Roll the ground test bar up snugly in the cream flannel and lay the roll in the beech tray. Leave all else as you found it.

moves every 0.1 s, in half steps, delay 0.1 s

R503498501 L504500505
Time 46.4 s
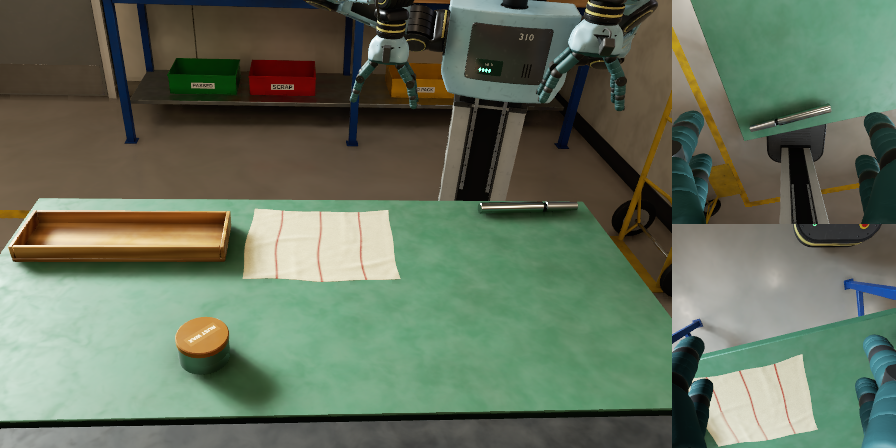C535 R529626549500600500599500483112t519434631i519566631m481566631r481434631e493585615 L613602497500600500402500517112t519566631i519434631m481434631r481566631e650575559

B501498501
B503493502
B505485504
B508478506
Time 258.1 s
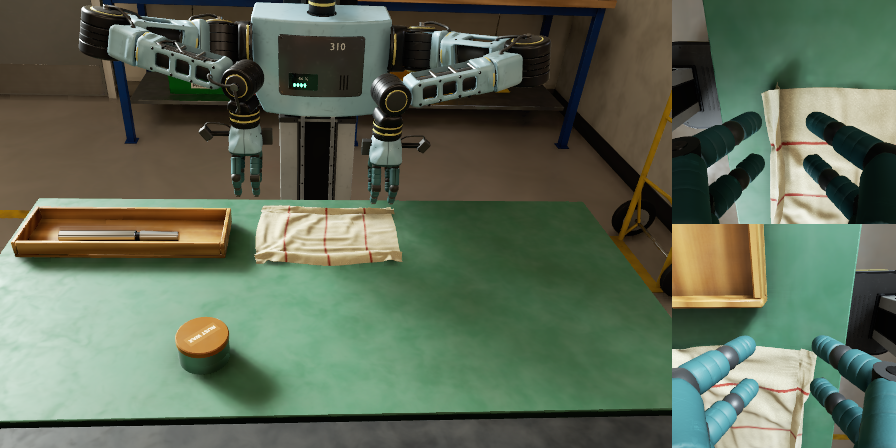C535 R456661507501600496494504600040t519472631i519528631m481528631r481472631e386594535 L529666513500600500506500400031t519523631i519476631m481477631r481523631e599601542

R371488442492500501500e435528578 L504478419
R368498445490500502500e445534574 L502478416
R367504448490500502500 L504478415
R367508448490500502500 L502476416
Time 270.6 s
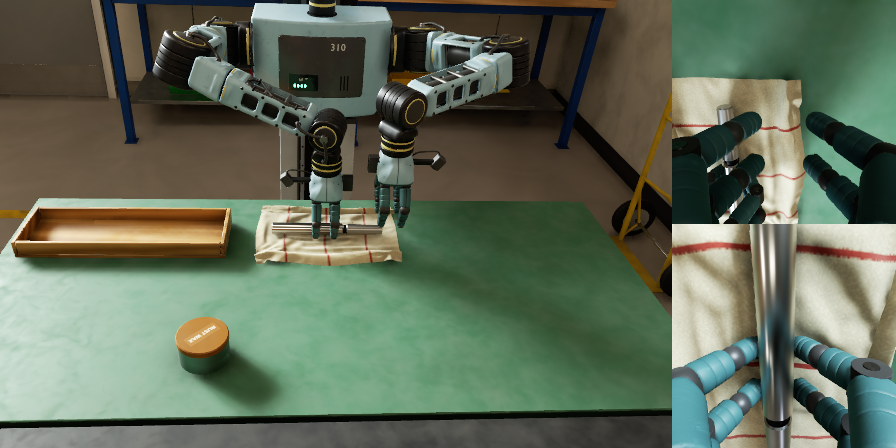C535 R499679496500600500495500600018t519478630i519512630m481512630r481477631e429599515 L530657478500600500506500400031t519523631i519476631m481477631r481523631e586598532

R499500503t500530485i500459468 L499504503t500496500i500504500m500504500r500496500
Rt500523490i500469479m500469479r500536481 L497510503
Rt500509498i500492495m500492495r500516495 L496516501t500496500m500504500r500496500
Rt500498501i500511500m500512500r500499500 L496518501i500503499m500504499r500496499
R498500501t500496502i500514501m500514501r500496501 L496518501t500491497i500514495m500515495r500485495
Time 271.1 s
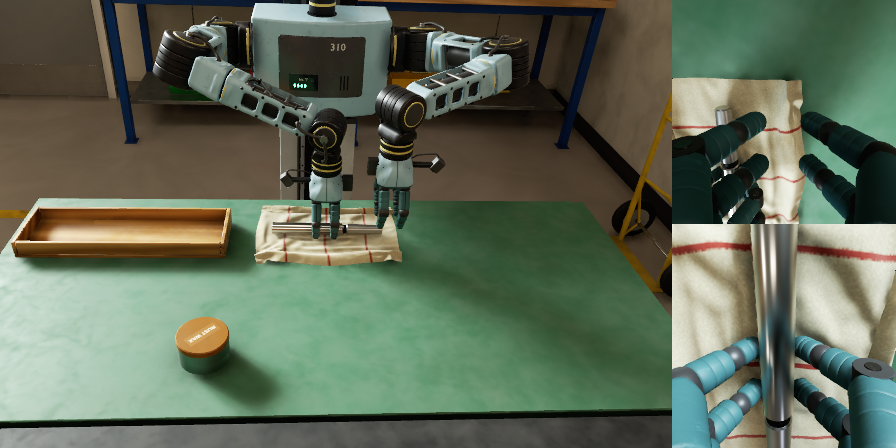C535 R499679496500600500495500600020t519478630i519514630m481514630r481477631e429599515 L530659478500600500506500400023t519519631i519480631m481481631r481520631e586599531

R498496501i500514501m500514501 L496520501t500497499i500504499m500504499r500496499
R500480500t500497501i500509501m500508501r500495501 L494520502t500492497i500512496m500512496r500488496
R499460496t500497500i500503500r500497500 L496520501t500505502i500494503m500493503r500507503
R493440492t500499500m500499500r500499500 L496520501t500505502i500494503
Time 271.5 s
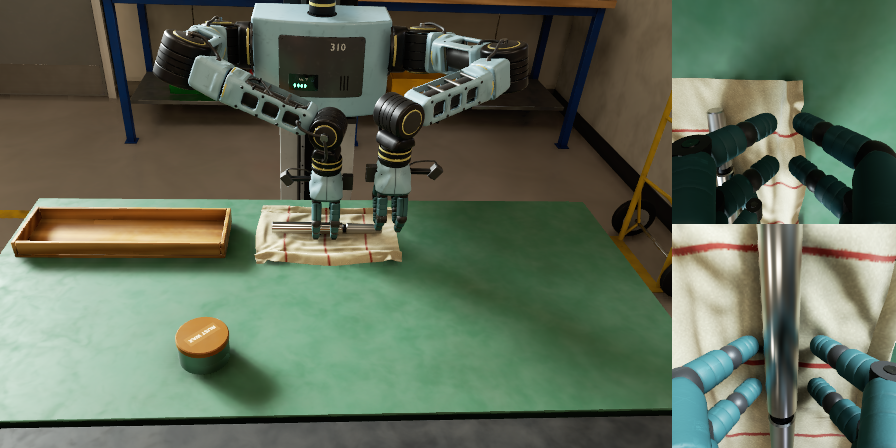C535 R499677496500600500495500600037t519474632i519527631m481527631r481474631e429599515 L529663478500600500506500400007t519513629i519489628m481490628r481510628e585600531

R481434484i500499500m500499500r500501500 L496520501
R456450463t500501500i500499500e465480509 L496520501
R431470441e454490509 L496520501
R414490426 L496520501
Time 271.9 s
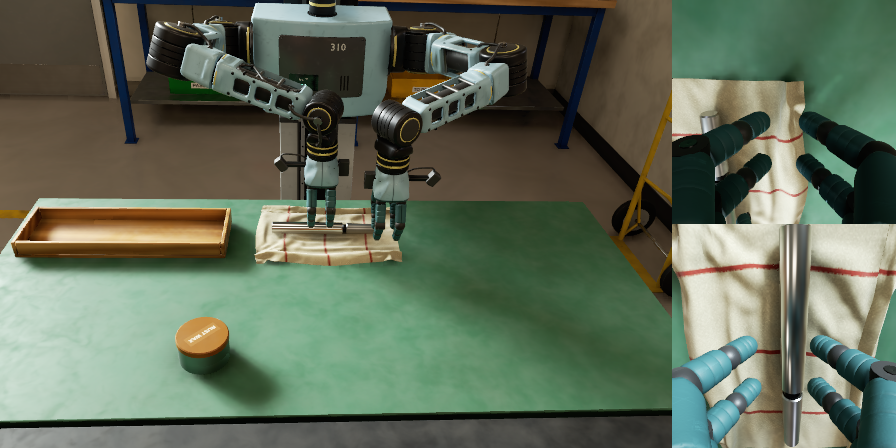C535 R495668492500600500494500600037t519473631i519527631m481526631r481474631e426595516 L529666478500600500506500400020t519518631i519482631m481482631r481518631e585602530

R412500424 L496520501
R421510433 L496518501
R437516447 L496518501
R452520458 L497516503
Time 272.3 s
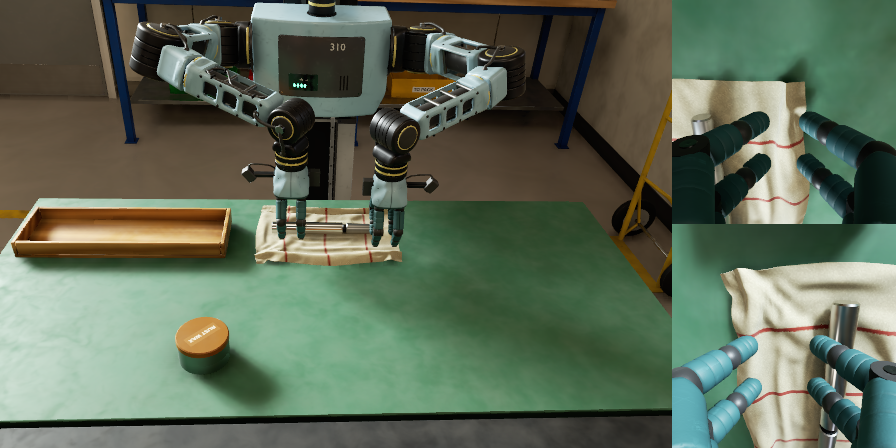C535 R482668480500600500495500600037t519474631i519526631m481526631r481474631e417596517 L528670478500600500506500400021t519519631i519482631m481482631r481518631e584603530

R462520467 L497514503
R476514481
hold
hold
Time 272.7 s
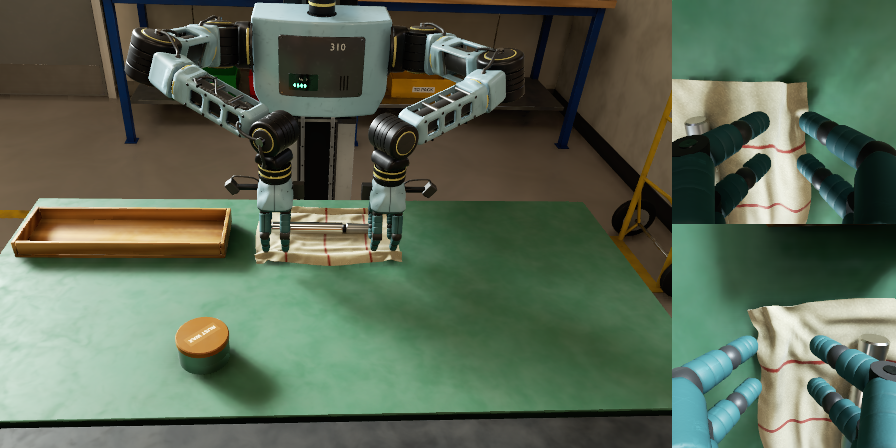C535 R476671475500600500495500600037t519474631i519526631m481526631r481474631e415599517 L528672478500600500506500400021t519519631i519482631m481482631r481518631e584604530

hold
L501498502
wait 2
R500506500t500506500i500495500m500494500r500506500 L501506502
R500514500 L501512502
R500520500t500506500i500495500e507506497 L501520502
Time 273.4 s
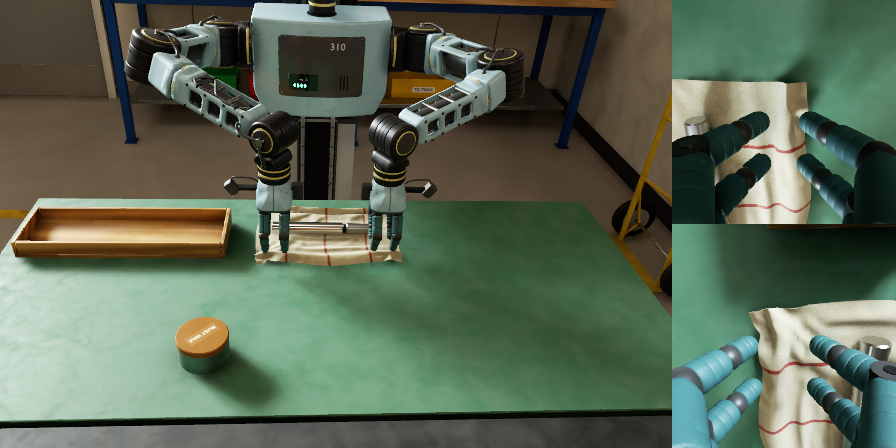C535 R476672474500600500495500600035t519475631i519526631m481525631r481475631e414599517 L528672478500600500506500400021t519519631i519482631m481482631r481518631e584604529

R501522502t500503499i500496499m500496499r500504499 L499520503
R501520502t500509497i500488496m500487496r500513496 L499520503
R501520502t500501500i500498500m500499500r500501500 L499518503
R498516501t500498501 L501516502
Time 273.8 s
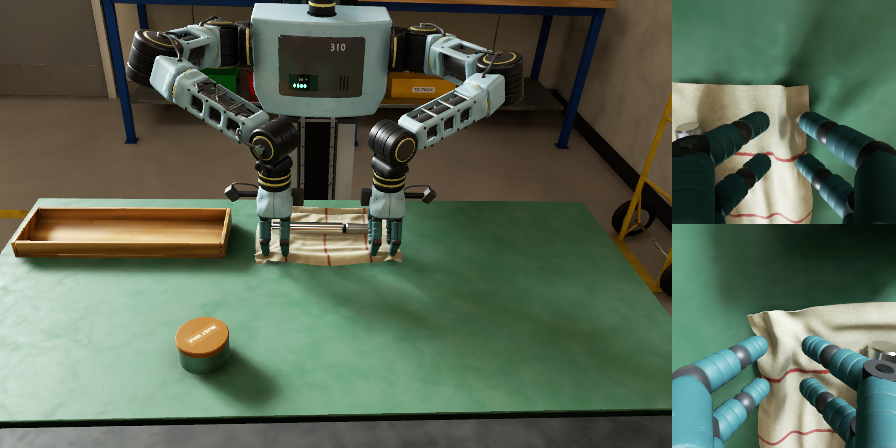C535 R476675474500600500494500600021t519482630i519519630m481518630r481482630e415600517 L528675478500600500506500400021t519519631i519482631m481482631r481518631e584606529

R498514501i500504502 L501514502
R499512503 L499512503
R501512502 L499512503
Rr500499500
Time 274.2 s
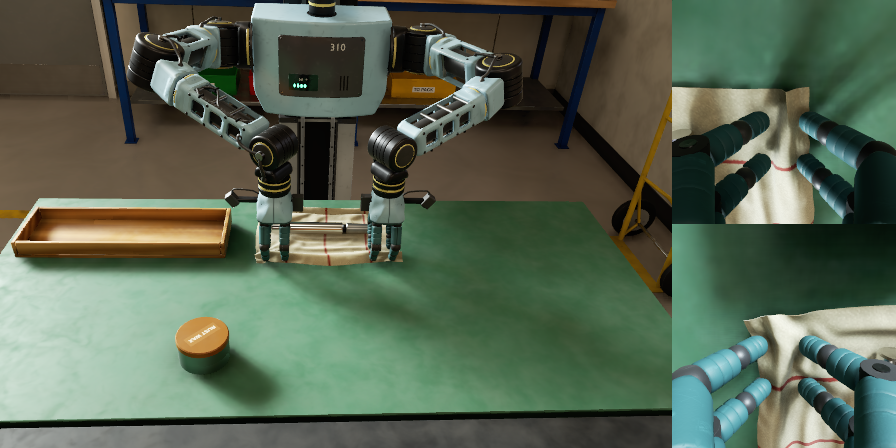C535 R476678474500600500495500600022t519480631i519519631m481519631r481482631e416602517 L528678478500600500506500400021t519519631i519482631m481482631r481518631e584607529

hold
R499504503
Rr500499500 Lm500499500
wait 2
Rt500505500i500495500m500495500r500504500 Lt500495500i500505500m500505500r500495500
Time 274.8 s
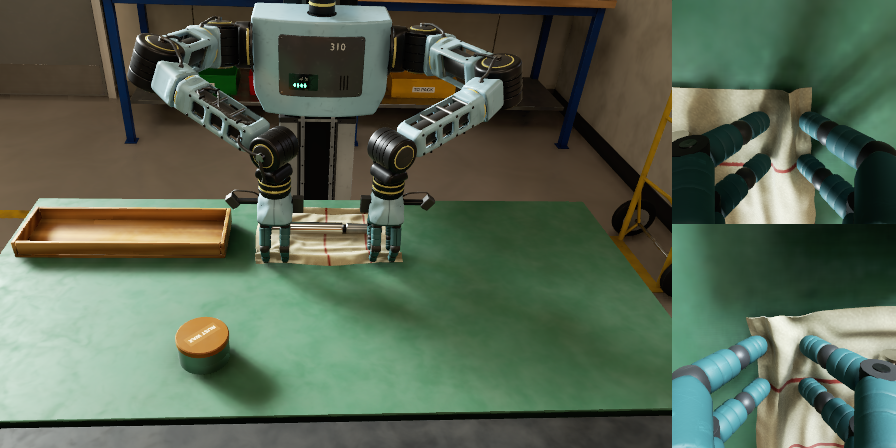C535 R476679474500600500495500600023t519480631i519519631m481519631r481481631e416602517 L528679478500600500506500400020t519519631i519482631m481482631r481518631e583608529

R500502504
R500502506t500505500i500495500r500504500 L500502506t500495500r500495500
R499502509t500505500i500495500m500495500r500504500 L501502508t500495500i500505500m500505500r500495500
R499504509t500505500i500495500m500495500r500504500 L499502509t500495500i500505500m500505500r500495500
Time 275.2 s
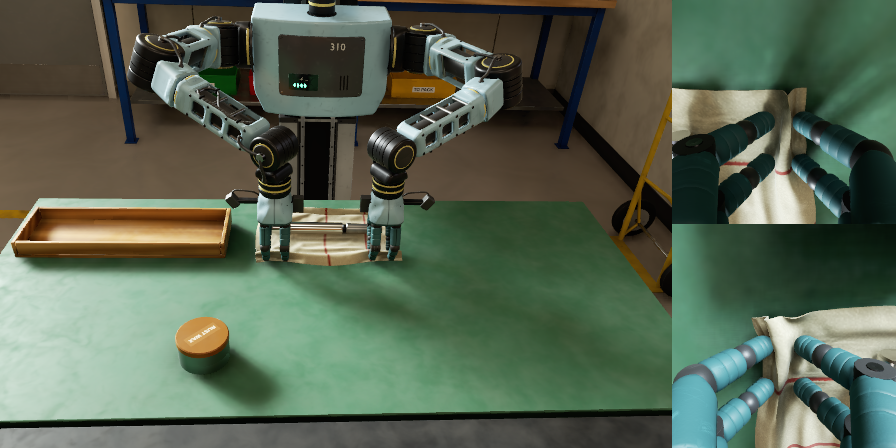C535 R476679475500600500494500600013t519485631i519515631m481515631r481484631e416602517 L528679478500600500506500400011t519513631i519486631m481486631r481514631e583608529

R499504509t500505500i500495500r500504500 L499502509t500495500i500505500m500505500r500495500
R499502509t500505500i500495500m500495500r500504500 L499502509t500495500i500505500m500505500r500495500
R499502509t500505500i500495500m500495500r500504500 L501504508t500495500i500505500m500505500r500495500
R499502509t500505500i500495500r500504500 L501502508t500495500i500505500m500505500r500495500
